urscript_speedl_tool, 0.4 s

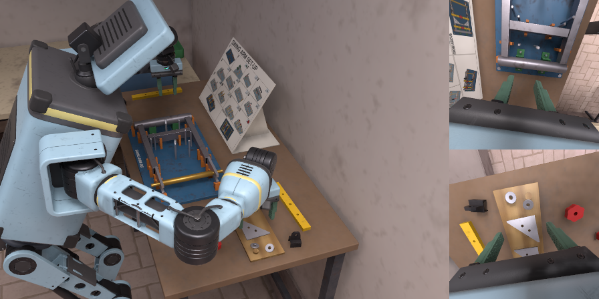R 108 961 962, 0 100 0, -93 0 -37, 89. L -195 864 1520, 0 100 -1, -97 0 -23, 42. Base. Camera 1036, 1 60 80, 100 -2 0

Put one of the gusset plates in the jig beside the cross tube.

speedl(in_tool([0.000, 0.000, 0.000, 0.00, 0.00, 0.00]), a=5) # right
rq_move(49) # right
speedl(in_tool([-0.145, 0.009, -0.014, 0.01, 0.01, -0.58]), a=5) # left
rq_move(158) # left
set_base([0.000, 0.000, 0.000])
